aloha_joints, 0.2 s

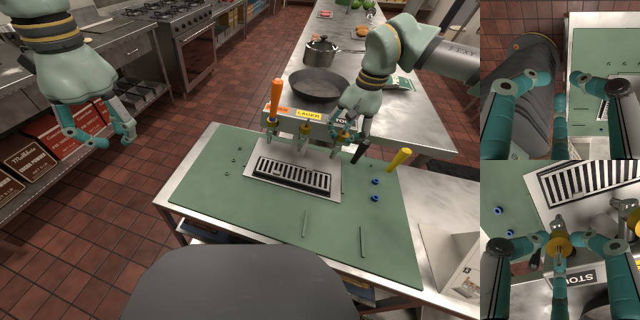R joints 105 47 -99 90 -117 112 162, 535 -298 1014, 0 0 -100, 92 40 0, 28, tips 0 -23 146, 18 11 146, -19 11 146. L joints 120 49 -86 117 -107 131 35, 375 229 1146, 0 0 -100, 98 17 0, 28, tips 0 22 147, 19 -11 146, -19 -11 146. Torso joints 349. Base. Head 0 48. Camera 105 0 1382, 67 0 -75, 0 -100 0
[2.093, 0.863, -1.508, 2.050, -1.874, 2.279, 0.610, 0.19, 0.000, 0.022, 0.147, 0.019, -0.011, 0.146, -0.019, -0.011, 0.146, 1.827, 0.817, -1.724, 1.567, -2.040, 1.954, 2.836, 0.20, 0.000, -0.023, 0.146, 0.018, 0.011, 0.146, -0.019, 0.011, 0.146, 0.349, 0.000, 0.000, 0.000, 0.001, 0.836]

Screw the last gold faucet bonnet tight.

[2.094, 0.864, -1.507, 2.051, -1.874, 2.280, 0.610, 0.19, 0.000, 0.022, 0.147, 0.018, -0.010, 0.146, -0.019, -0.011, 0.146, 1.828, 0.818, -1.722, 1.571, -2.040, 1.956, 2.847, 0.09, 0.000, -0.018, 0.145, 0.014, 0.009, 0.144, -0.012, 0.006, 0.143, 0.349, 0.000, 0.000, 0.000, 0.001, 0.836]
